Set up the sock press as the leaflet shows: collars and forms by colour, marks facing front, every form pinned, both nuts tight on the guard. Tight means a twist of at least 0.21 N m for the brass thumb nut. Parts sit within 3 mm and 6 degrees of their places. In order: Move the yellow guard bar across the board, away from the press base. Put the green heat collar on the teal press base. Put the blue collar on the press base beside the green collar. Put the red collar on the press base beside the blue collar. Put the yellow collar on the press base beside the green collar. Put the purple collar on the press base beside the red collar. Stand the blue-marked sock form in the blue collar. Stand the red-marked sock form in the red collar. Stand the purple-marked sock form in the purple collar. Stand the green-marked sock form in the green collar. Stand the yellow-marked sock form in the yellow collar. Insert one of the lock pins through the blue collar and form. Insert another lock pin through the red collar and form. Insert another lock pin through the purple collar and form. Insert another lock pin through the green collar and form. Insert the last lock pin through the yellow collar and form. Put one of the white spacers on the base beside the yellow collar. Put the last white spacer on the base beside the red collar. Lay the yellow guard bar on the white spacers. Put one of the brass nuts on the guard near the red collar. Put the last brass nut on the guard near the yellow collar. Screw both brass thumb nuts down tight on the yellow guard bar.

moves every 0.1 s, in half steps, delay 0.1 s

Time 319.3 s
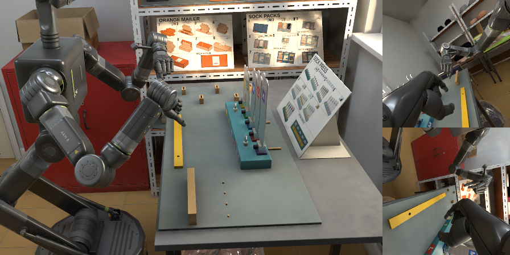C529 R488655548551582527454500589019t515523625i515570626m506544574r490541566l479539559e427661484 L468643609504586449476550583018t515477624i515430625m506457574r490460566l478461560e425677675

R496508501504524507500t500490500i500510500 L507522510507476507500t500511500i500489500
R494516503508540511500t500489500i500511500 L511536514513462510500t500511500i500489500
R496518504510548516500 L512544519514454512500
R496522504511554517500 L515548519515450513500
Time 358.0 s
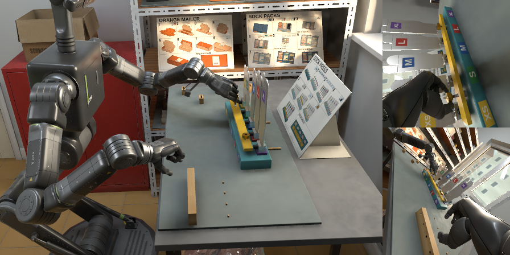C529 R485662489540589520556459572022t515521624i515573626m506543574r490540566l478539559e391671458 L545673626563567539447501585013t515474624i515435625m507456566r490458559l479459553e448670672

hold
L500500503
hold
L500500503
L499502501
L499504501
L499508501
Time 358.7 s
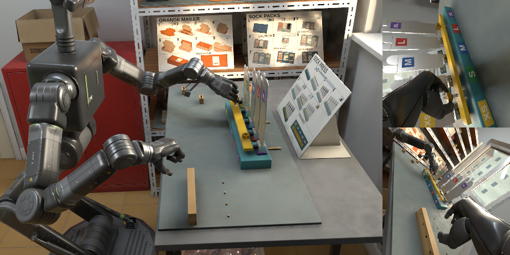C529 R485662489540589520556459572022t515521624i515573626m506543574r490540566l478539559e391671458 L545673626563567539447500585013t515474624i515435625m507456566r490458559l479459553e448670672

L500510500
L500514500
L500512500
L499508501500502500500
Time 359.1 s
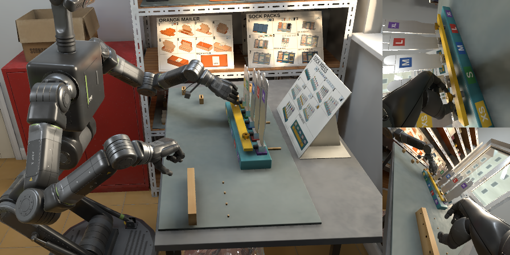C529 R485662489540589520556459572022t515521624i515573626m506543574r490540566l478539559e391671458 L545675626563567539447500585013t515474624i515435625m507456566r490458559l479459553e447671672

L497502503500516500500
L497502506500530500500
L497500508500540500500
L497500508500544500500t500494499i501506498
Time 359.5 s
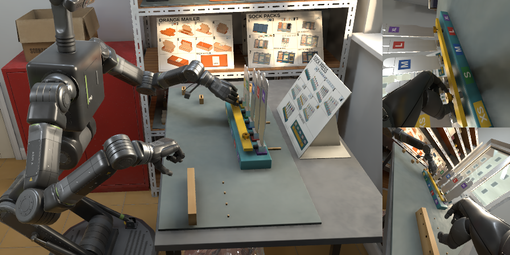C529 R485662489540589520556459572022t515521624i515573626m506543574r490540566l478539559e391671458 L544676626566567534455500589012t514474624i515435625m507456566r490458559l479459553e445669675

L498500510500544500500t500493499i502507498m500499500
L500500508500542500500t500493499i502509498m500499499r500499499l500500499
L500498508500538500500t500492499m500499498r500499498l500499498
L498498507499534501500t500491498i501511497
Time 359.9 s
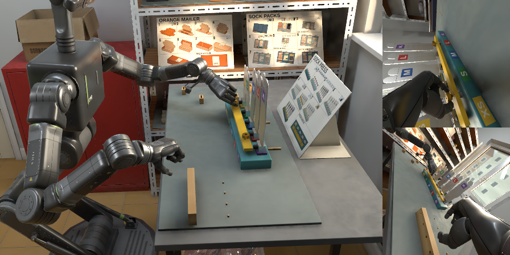C529 R485662489540589520556459572022t515521624i515573626m506543574r490540566l478539559e391671458 L544677626573567514481500598011t515472624i516436625m507456565r490458559l479459553e444663683

L500500506499522501500
Lm500500499r500500499
hold
hold
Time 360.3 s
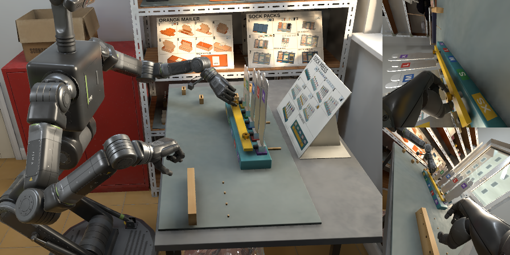C529 R485662489540589520556459572022t515521624i515573626m506543574r490540566l478539559e391671458 L544677627574567502496500600011t515472624i515436625m507455564r490457557l478458551e444660685

R519500523500508503500t500495501i500505500 Lt500496499i501506498
R539502549500516506500 Lt501500500i500501500
R564506577503524509500t500496500 Lt500501500i500499500
R576508593503530511500e586512522 Lt500502500i500499500
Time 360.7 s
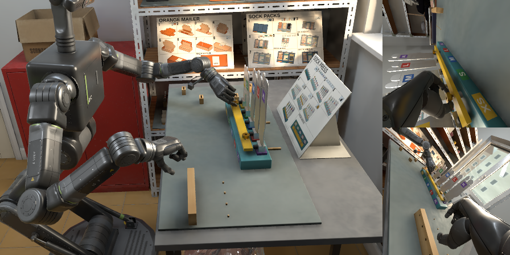C529 R488663493539590518560460569027t515517625i515576626m506544574r490540566l478539559e394671458 L544677627574567503496500600012t515472624i515435625m507455563r490457556l478458551e444660685

R589508606503536511500e611522545 L500498500t500502500i500498500
R590506610503538511500e624528567 L500494500t500503500i500498500
R592508612503538511500e627526585 L500470500t500508500i500491500m500501504r500500503l500502502
R592508612503536511500e624522602 L499446501497496500500t500509500i500490500m500502507r500501504l501503503
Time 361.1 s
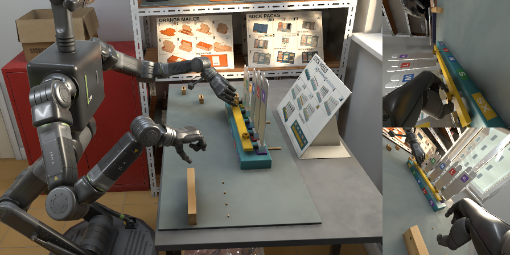C529 R504665511535593512576464554029t515516624i515578626m506544574r490540566l478539559e413674465 L544676627574567503496500600016t515475624i515432625m507455563r490457556l478458551e444660685

R590508610503536511500 L499442499490482504500m500502507r500503505l501502505
R590506610503538511500 L496464496480466511500i500497500m500500506r500502505
R590508610503538511500 L496480496473454515500m500499504r500501505l500500503e500520486
R592508612503538511500 L494486497470450518500m500499503r500499503
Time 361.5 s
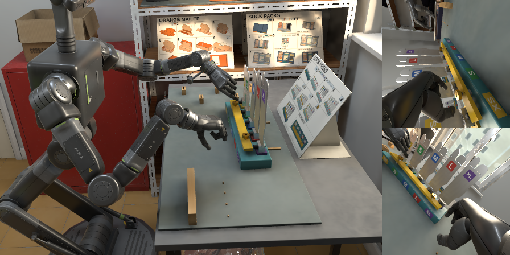C529 R521667531529595506590470533030t515516624i515578626m506544574r490540566l478539559e436676485 L545668627572570506486506599028t515483624i515423625m507457571r490460562l479461556e446658685

R589508609503536511500e588456602 L494490497470448518500r500500502l500500502
R582508599501534510500e582434573 L494492497471448517500
R565520573501526507500e562438540 L493494496470448515500r500500501l500500502
R549534545501518504500e536460523 L493494496470448515500
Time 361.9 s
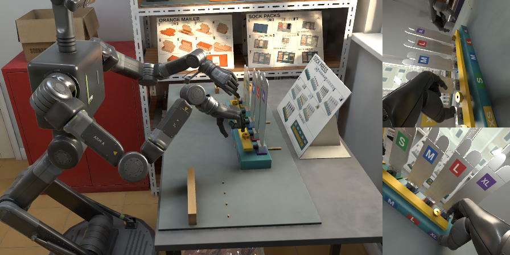C529 R538669551522597502597478511030t515516624i515578626m506544574r490540566l478539559e453669504 L544667627559579513453520586029t515484624i515423625m507457574r490460565l478461558e446663681

R532544519e513486510 L493496496469448517500
R521542505501504499500e500502506 L494496497470448518500
R508530500 L494498500470448518500
L496500499471450517500
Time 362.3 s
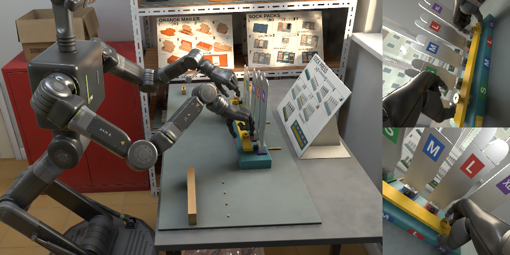C529 R546675557520598500598480503030t515516624i515578626m506544574r490540566l478539559e457664507 L542667627547587514429528564029t515484624i515423625m507456574r490460566l478461560e447668675

L496502499471448517500
L499504499471448517500
L500504500471450517500
L503506500473454515500
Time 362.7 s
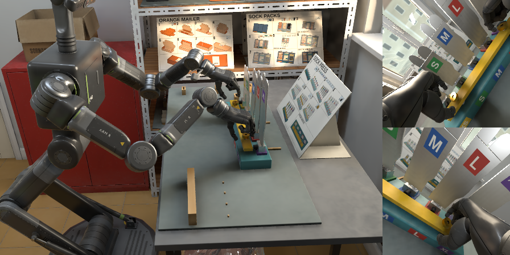C529 R546678557521598501598479503030t515516624i515578626m506544574r490540566l478539559e457665507 L541668627531595509407528526029t515484624i515423625m507456574r490460566l478461560e450672666

L506520500479464512500
L510532499486476508500
L513542499
L514542500
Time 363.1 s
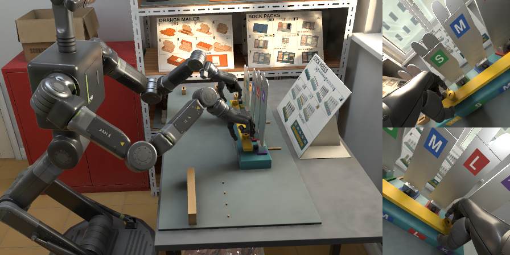C529 R546678557521598501598479503030t515516624i515578626m506544574r490540566l478539559e457665507 L542671627522598501402522500029t515484624i515423625m507456574r490460566l478461560e452674659

L508530500
hold
hold
hold
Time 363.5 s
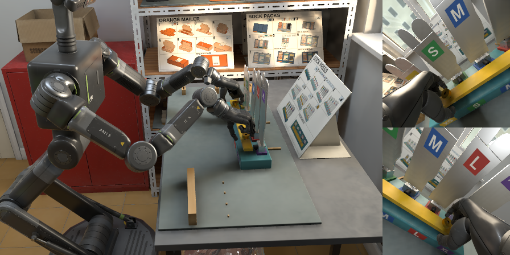C529 R546678557521598501598479503030t515516624i515578626m506544574r490540566l478539559e457665507 L544679627521598501402521497029t515484624i515423625m507456574r490460566l478461560e451676658

hold
hold
R500498497 L499496496
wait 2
L497496497
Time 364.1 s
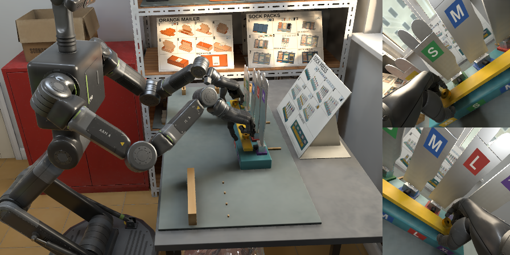C529 R547678557521598501598479503030t515516624i515578626m506544574r490540566l478539559e457665507 L544678627521598501402521497029t515484624i515423625m507456574r490460566l478461560e451676658

hold
hold
R489498486 L490496490
R481498474 L483494483
R474498470 L476496478
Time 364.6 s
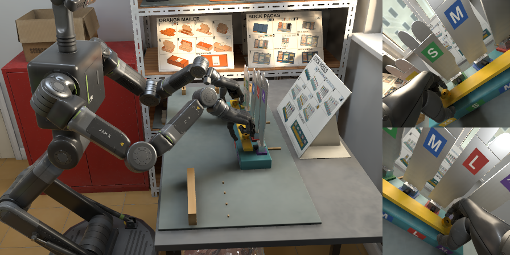C529 R546678556521598501598479503030t515516624i515578626m506544574r490540566l478539559e457665507 L544678626521598500402521497029t515484624i515423625m507456574r490460566l478461560e451676658

R473498478 L475496483
R475498488 L473498490
R476498495i500496499 L475496497i500502500
R476496501i501496499 L476498501
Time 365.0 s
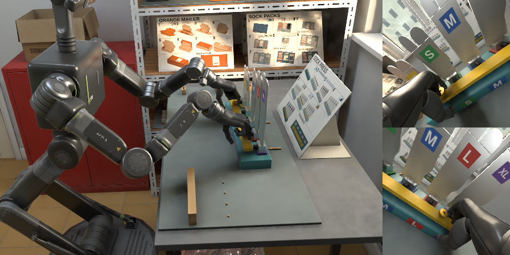C529 R541678552521598501598479503031t515516624i514580626m506544574r490540566l478539559e454668502 L539678622521598501402521497031t515484624i515419626m507456574r490460566l478461560e449678657

R477498505i501495499 L477498505i500506499
R479498510i502494500 L479498510
R481496515 L481498515i499507499
R484498521i502495500 L487498521
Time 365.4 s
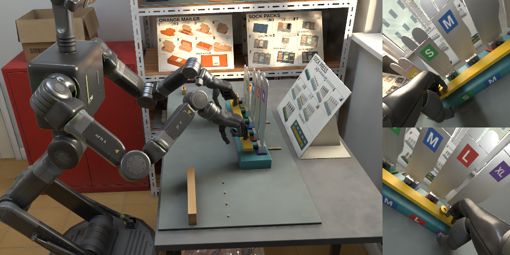C529 R538678552521598501598479502030t515516624i514578625m506544574r490540566l478539559e452669501 L536678623521598500402521498029t515484624i516422625m507456574r490460566l478461560e447679658

R488498525 L491498525
R495500527 L498498527
R502500525i501502501 L502498525i498498501
R510500521i501503501 L508500523i498496501
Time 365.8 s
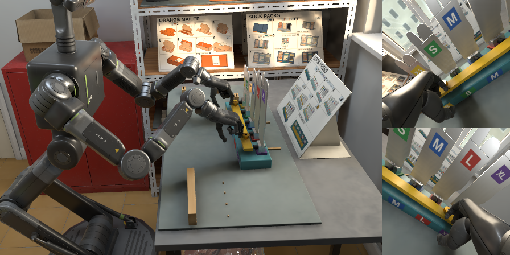C529 R536678556521598501598479502027t515516624i515572624m506544574r490540566l478539559e452670503 L534677626521598501402521498026t515484624i516429624m507456574r490460566l478461560e445679661

R514498517i501505501 L512500519i498494501
R517498512i500506501 L517500514i499493500
R520498509i499508501 L521500510i499491500
R523500500i499509501 L524500502i499489501
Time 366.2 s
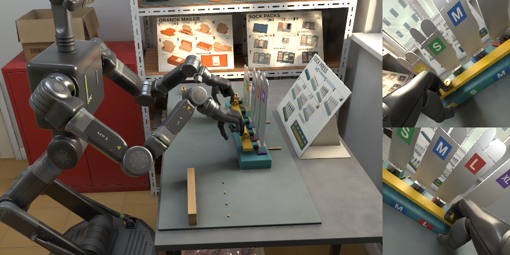C529 R538678559521598501598479503027t515516624i517572625m506544574r490540566l478539559e454669506 L536678630521598501402521497025t515483624i515430625m507457574r490460566l478461560e445678662

R523500495 L523500495i500488501
R520498486i499508500 L520498486i500490501
R517498480i498507500 L517496483i501494500
R513496476 L512494478i502498500
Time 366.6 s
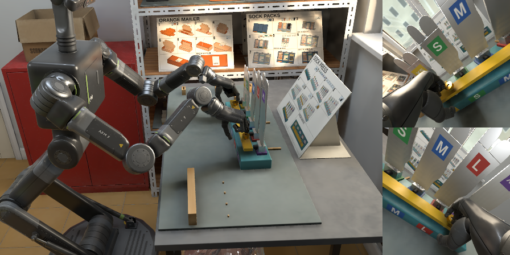C529 R542678559521598501598479504030t515516624i517578626m506544574r490540566l478539559e455667507 L540678630521598501402521497031t515483624i513417626m507456574r490460566l478461560e447677661

R507496473 L506494480i501502500
R502496476i498499499 L500496480i500505500
R496498479i498497499 L495498480i500506500
R489498483i499496499 L490498481i500507500
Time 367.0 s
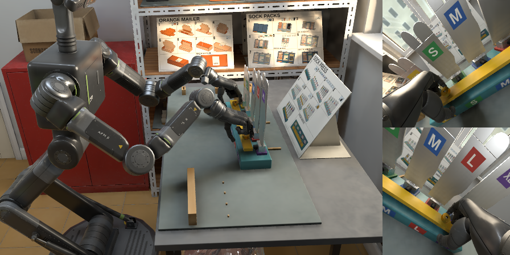C529 R544678555521598501598479503032t515516624i514583625m506544574r490540566l478539559e455667505 L542678626521598501402521497031t515484624i514418626m507456574r490460566l478461560e449677659

R486498483i500495500 L486498483i501507499
R482498487i501494500 L482498487i501508499
R480496491i501494500 L476498490
R476498498i501494500 L475498497i501508499
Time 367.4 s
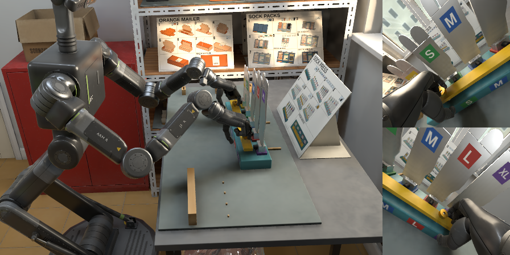C529 R541678552521598501598479503031t515516624i513581625m506544574r490540566l478539559e453668503 L540678623521598500402521497031t515484624i515419625m507456574r490460566l478461560e449678657

R476496504i502493500e496502490 L476496504i500509499
R479498510 L479496512i500507500
R483498514i502493500 L481498515
R486498520i502495500 L487500521i499501500
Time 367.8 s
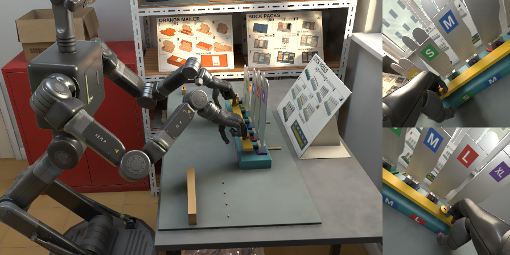C529 R538678552521598501598479502029t515516624i514577625m506544574r490540566l478539559e452669501 L536677623521598500402521498027t515484624i516427625m507456574r490460566l478461560e447679658

R490498524i502497500 L491500523
R497498525 L497498523i499496500
R503500523i501502500 L501498521i499494500
R508498520i501504500 L508498520i499493501
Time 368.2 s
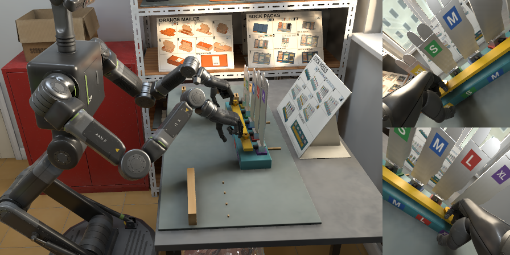C529 R536678556521598501598479503026t515516624i516571625m506544574r490540566l478539559e452669503 L534678627521598501402521498026t515483624i516429625m507456574r490460566l478461560e445679661

R513498516i500505500 L514498517i499491501
R515498510i500506501 L518498513i499490501
R520498506i499507501 L521500507i499488501
R521498499i499508501 L523500500i499486501
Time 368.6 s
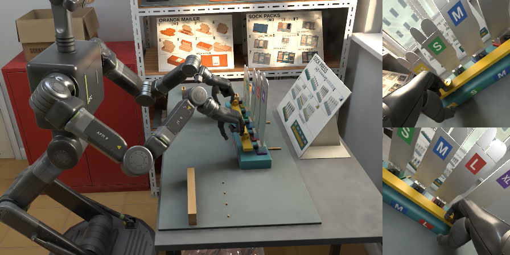C529 R538678559521598501598479503027t515516624i517572625m506544574r490540566l478539559e454668506 L536677630521598501402521497025t515483624i515429625m507456574r490460566l478461560e445678662

R521498493i498509501 L523500492i499486501
R520500486 L519498485
R517498480i498508500 L516496482i501496500
R513498476 L510496482i501503500
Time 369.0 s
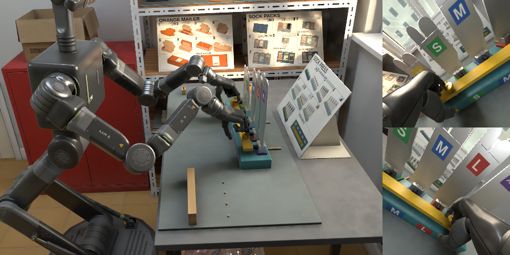C529 R542678559521598501598479504030t515516624i516579626m506544574r490540566l478539559e455667507 L540678629521598501402521497033t515483624i514415626m507456574r490460566l478461560e448677661

R506496475 L505494482i501507499
R499498476i498498500 L499496479
R495496480i500496500 L495496480i500506500
R489498483i500494500 L489498480i500506500
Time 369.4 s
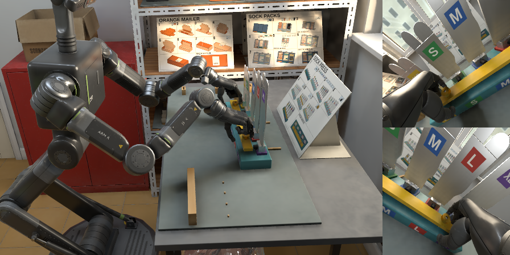C529 R544678555521598501598479503032t515516624i514583626m506544574r490540566l478539559e455666505 L542678626521598501402521497031t515484624i515418625m507456574r490460566l478461560e449677658

R486498483i501493500 L486496483i500507500
R480498486i501493499 L480498486i501508500
R477496491i501493499 L477498491i501509500
R476496498i501492499 L475498497i501510499
